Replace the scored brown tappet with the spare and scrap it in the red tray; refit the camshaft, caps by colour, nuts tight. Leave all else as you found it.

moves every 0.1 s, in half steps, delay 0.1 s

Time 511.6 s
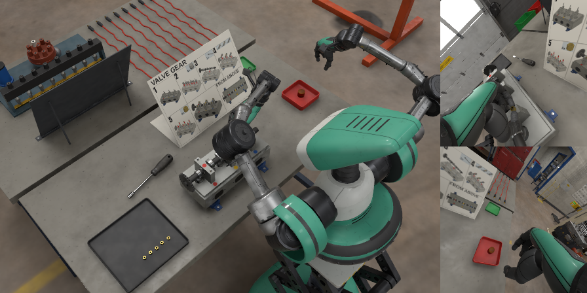C553 R588786566500600500457500590023t515521625i515573625m506544574r490540566l479539559e670772511 L508810505500600501575500566003t517468606i518443608m507456574r490460566l478461559e501750443

Lt501495498i501503497m500500497r500500498l501500498
L504498500498500499500r500500497
Lt500497499i500502499m500500497r500500497l501500497
Lt500497499i501504498m500500497r500500497
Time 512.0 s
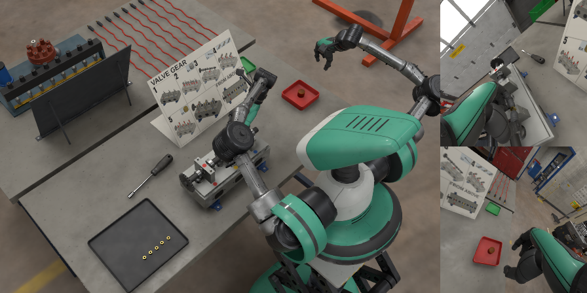C553 R588786565500600500457500590023t515521625i515573625m506544574r490540566l479539559e670772511 L508810505500600500572500570001t518466605i519443607m507456572r490460564l479461558e501750444

L501500498500508500500t500497499i501505498m500500497r500500497l501500497e493504497
L501498498500546500500m500500497r500500497e485476477
L498498499500588500500t500496499i501506498m500500497r500500497l500500498e478448457
L496498499500610500500m500500497r500499497l500500498
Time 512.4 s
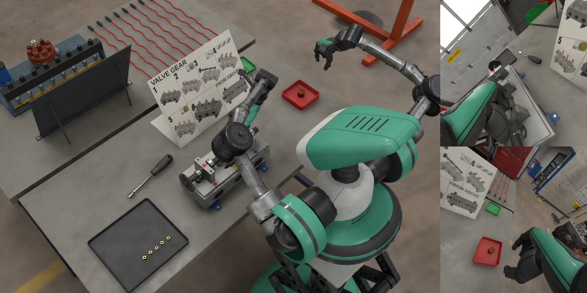C553 R587787566500600500457500590023t515521625i515573625m506544574r490540566l479539559e670772511 L508810505500600500586500551000t518465605i519444607m507456568r490460560l479461554e499746440

L498500499500612500500t500495498i501506497m500500497l500499498
L497500501501612498500t501494497i501506496m500500497r500499498
L497500501501612498500t501493497i501507496r500499498l500499499
L499498502501612498500m500499498l500499499e435506418
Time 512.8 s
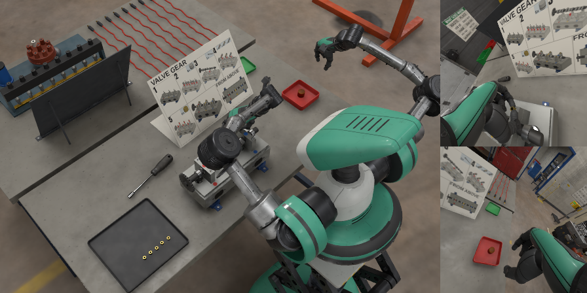C553 R588786565500600500457500590023t515521625i515573625m506544574r490540566l479539559e670772511 L508810505500600500596500471000t518465606i519445607m507456564r490459557l479460552e486742425

L499498502501612498500t500493497r500499499
L499498502501612498500i501508496r499499499l500499499e441530418
L499498502503612499500r499498499
L499498502503604499500e461542445
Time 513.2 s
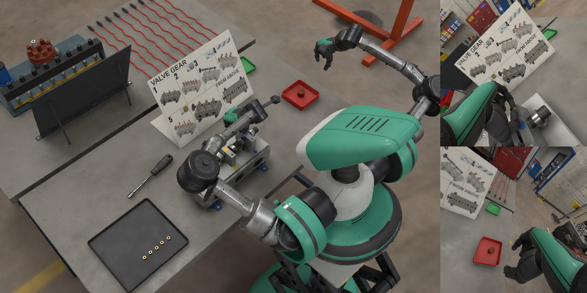C553 R588786565500600500457500590023t515521625i515573625m506544574r490540566l479539559e670772511 L508810506500600499542499409000t517464606i519445608m507455563r490458556l478459551e473748409

L499498502503594499500
L499498502501590498500
L501498503501590498500e482568504
L501498503501590498500
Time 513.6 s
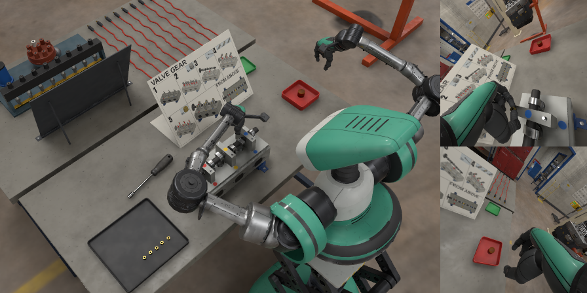C553 R588786565500600500457500590023t515521625i515573625m506544574r490540566l479539559e670772511 L508810506499600500473499404000t517465606i519445608m507455563r490457556l478458551e468759405

L499498502499596497500
L501498503499604497500
L502498501499610497500
L502498501501612498500e543522591
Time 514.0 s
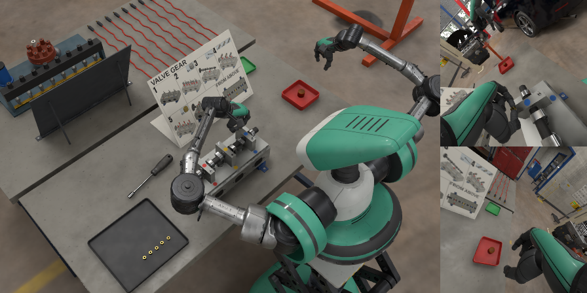C553 R588786565500600500457500590023t515521625i515573625m506544574r490540566l479539559e670772511 L508810506499600500416499447000t518465606i519445608m507455563r490457556l478458551e471771417

L502498501499614497500
L503498499498614499500t501494497i501506496
L503500499497614501500t500498499i500503499e586490596
L503500499497608501500t500501500i500500499
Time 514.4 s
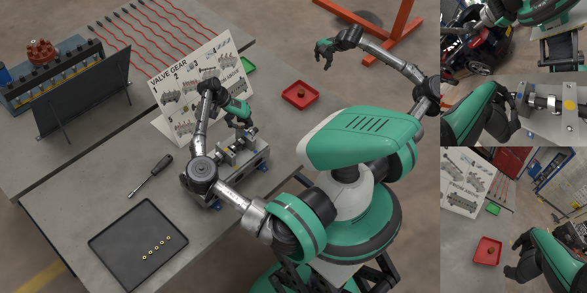C553 R588786565500600500457500590023t515521625i515573625m506544574r490540566l479539559e670772511 L508811506500600501404500527000t518464606i519444608m507455563r490457556l478458551e485771437

L501498498497570501500t499502500i500499500e561484553
L501498498497522501500t499502501i500499500
L498500499499464502500t500503501i500498500
L496500500499416502500t500505500i500495499m500500501r500501501l500500501
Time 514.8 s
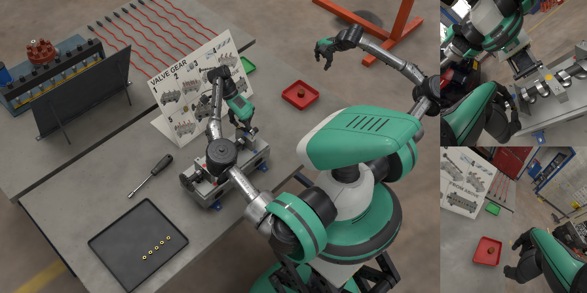C553 R588787566500600500457500590023t515521625i515573625m506544574r490540566l479539559e670772511 L509810506501600501420500560003t518467607i519443608m507455563r490457556l478458551e490770441

L496498499498392499500t500504500i499494499m500501505r500502504l500501504e419504419
L496498499498386499500t500500499i499496500m500501506r500501503l500501503
L498496499500384500500m500500506r500501506l501502505e432488398
L498498499501386498500m500500506l501500503
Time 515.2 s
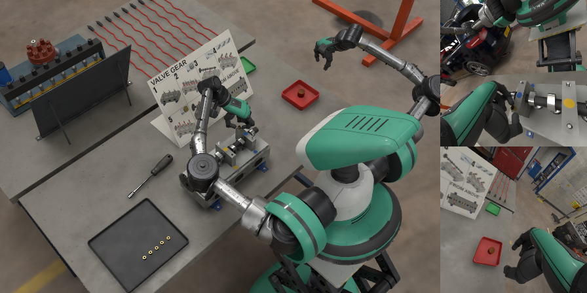C553 R587786565500600500457500590023t515521625i515573625m506544574r490540566l479539559e670772511 L508811507499600500401499487009t518470606i518437608m507456568r490458559l478460554e474770423

L499498497501388498500m500501505r500500504l500499503
L499498497501390498500r500500502l500500502e474456420
L499498497503398499500r500500502e492430441
L501498498503406499500m500500501
